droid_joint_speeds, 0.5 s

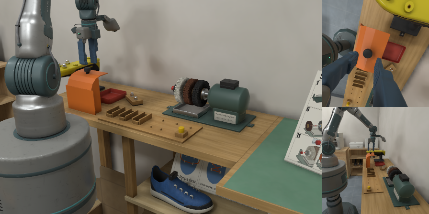R joints -31 19 108 0 53 115, 452 255 203, 0 -1 -100, 99 12 -1, 44. Torso joints 161. Base. Camera -480 -954 569, 70 62 -37, 65 -76 -3

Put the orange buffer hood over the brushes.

[-0.04, 0.00, 0.03, 0.01, -0.04, 0.07, 0.51, 0.000, 0.000, 0.000, 0.000]
